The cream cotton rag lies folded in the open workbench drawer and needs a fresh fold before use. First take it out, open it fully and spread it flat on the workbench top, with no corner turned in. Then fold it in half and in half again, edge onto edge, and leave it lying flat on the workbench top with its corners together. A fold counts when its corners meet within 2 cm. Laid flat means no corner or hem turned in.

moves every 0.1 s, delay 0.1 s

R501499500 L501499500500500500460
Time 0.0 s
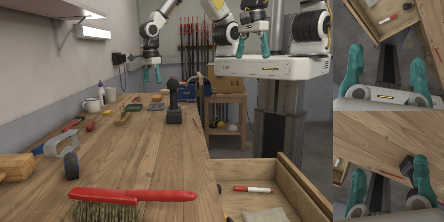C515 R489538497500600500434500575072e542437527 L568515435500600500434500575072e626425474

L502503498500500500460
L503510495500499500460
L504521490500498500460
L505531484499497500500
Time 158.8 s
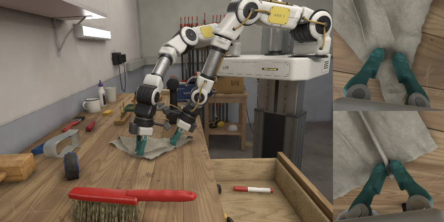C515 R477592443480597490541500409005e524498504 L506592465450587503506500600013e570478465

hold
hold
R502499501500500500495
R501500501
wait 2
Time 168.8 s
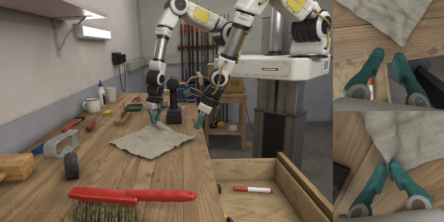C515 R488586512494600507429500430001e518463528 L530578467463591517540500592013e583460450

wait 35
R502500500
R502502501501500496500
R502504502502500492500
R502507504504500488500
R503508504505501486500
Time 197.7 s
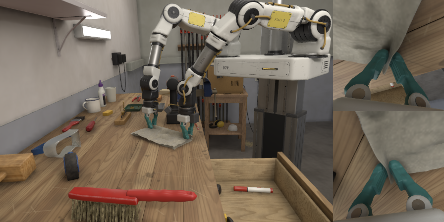C515 R484592513500600500430500428003e512471537 L522592476499600500570500572002e571480462

R502491499500504500500 L502490499
R501488499500509500500 L502485497502501501500
R500483499500517500500 L504477495503503503500
R500478498500523500500 L504469492505503504500
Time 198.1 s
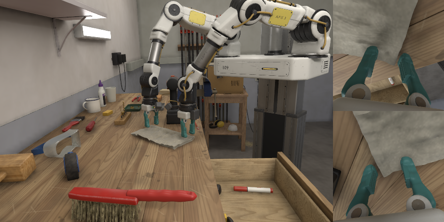C515 R484588512500600500424500435037e513468537 L522588475498600502570500571032e572477461

R500475496500527500500 L505466489505504504500
R501476494500528500500 L504468486506504504500
R503483489500529500500 L503474480506504504500
R506490483500529500500 L502481473506504504500
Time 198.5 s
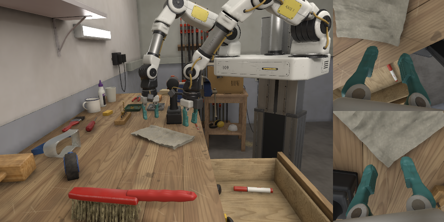C515 R483579510500600500405500468037e517461535 L524575471492599509574500567032e578466453

R509495478500529500500 L502488467506504503500
R510498475500529500500 L501492462506504504500
R511500474500529499500 L501494462506504504500
R511501475500529500500 L501495463505504504500
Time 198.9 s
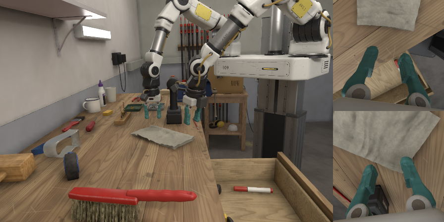C515 R487578501500600500400500509037e520458527 L524570457487598518578499563032e587465441

R511500476500529500500 L501494463505503504500
R511500475500528500500 L501494463506503504500
R511500475500527500500 L501494464506504504500
R510500477500526500500 L501495466505504504500
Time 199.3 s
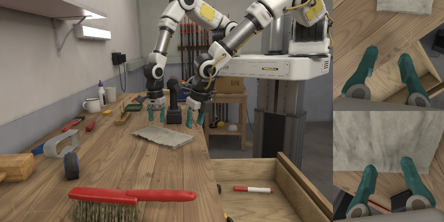C515 R491578491500600500413500549037e524459518 L525568441483595526581499558032e595469430

R508500482500520500500 L501496473504503503500
R505500488500514500500 L501497483502501502500
L501498492501500501500
hold
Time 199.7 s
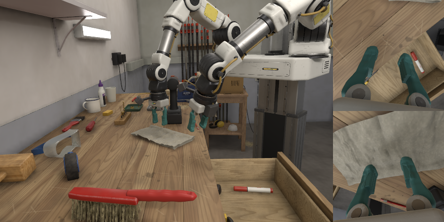C515 R494578484500600500428500570037e528460511 L525567431480593531583500556032e601474424

R501499501
hold
hold
R501507501
R501515501
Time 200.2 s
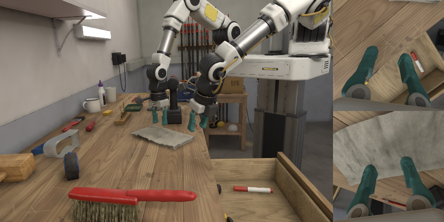C515 R494578484500600500428500570037e528460511 L525566431480593531583499556032e601475424

R501523501
R502528502499500501500
R502524502
R502516501
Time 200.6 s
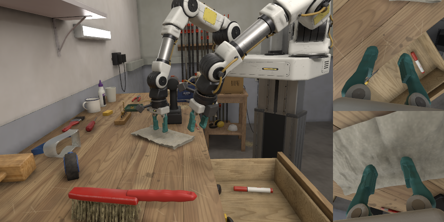C515 R495588485500600500428500570037e525467509 L525566431480593531583499556032e601475424

R501509500
R501507501
hold
hold
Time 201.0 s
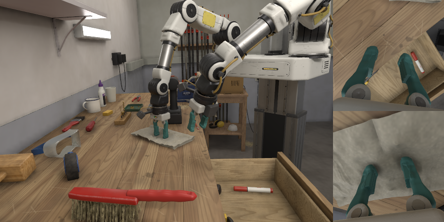C515 R495592485500600500428500570037e524471508 L525566431480593531583499556032e601475424

R501503501500500500490
R501503501500500500490
R501503501500500500490
hold
hold
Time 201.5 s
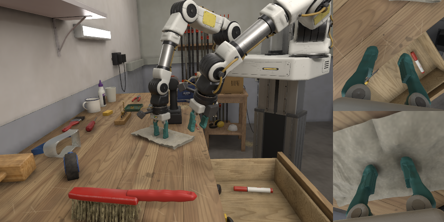C515 R495592485499600499428500570037e524471508 L525566431480593531583499556032e601475424

R501503501500500500490
R501503501500500500490
R501503501500500500490
R501502501500500499491
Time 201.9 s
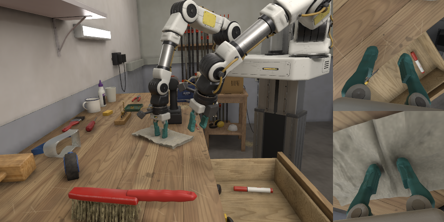C515 R495593485499600499428500570019e524471508 L525566431480593531583499556032e601475424

R501502501500500500492
R501502501500500500492
R501502501500500500492
R501502501500500500492
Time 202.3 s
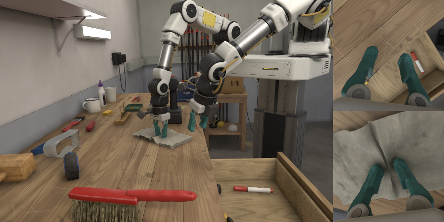C515 R495593485499600499428500570015e524471508 L525566431480593531583499556032e601475424

hold
R501501501500500500495
hold
hold
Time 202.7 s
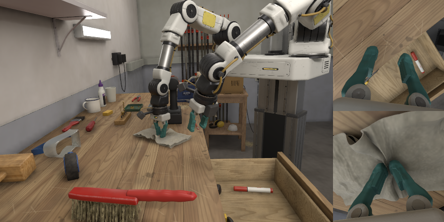C515 R495593485499600499428500570003e524472508 L525566431480593531583499556032e601475424

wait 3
R501499501
R501497501
R501492501
R501486501
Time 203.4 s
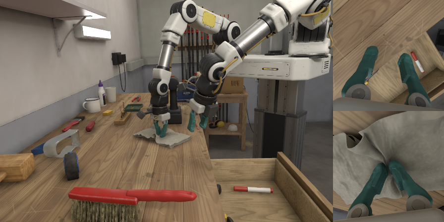C515 R495592485500600499428500570002e524471508 L525567431480593531583499556032e601475424

R501481500
R501477500
R501481501
R501490501
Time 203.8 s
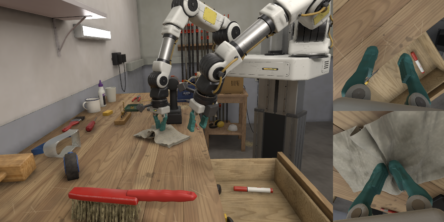C515 R495585485499600499428500570002e526465509 L525566431480593531583499556032e601475424

hold
hold
hold
hold
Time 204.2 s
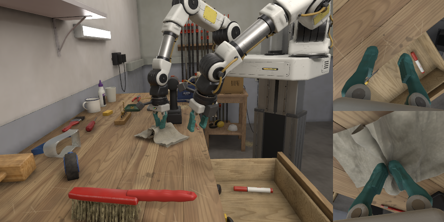C515 R495583485500600499428500570002e526464510 L525566431480593531583499556032e601475424

hold
R501499501
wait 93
R502491498
R505482496
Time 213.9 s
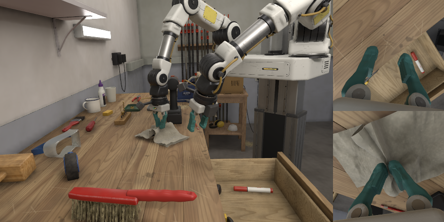C515 R495583485500600499428500570002e526464510 L525566431480593531583499556032e601475424

R509468492501500500500
R514459487
R520455480
R523460477500500499500
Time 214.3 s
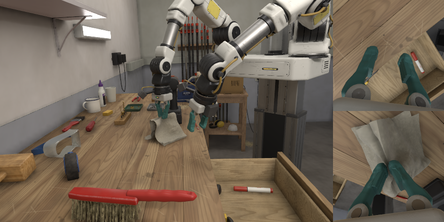C515 R499570481499600500428499570002e532455510 L525567431480593531583499556032e601475424

R514485487
R500511501
R485524517
R475524528
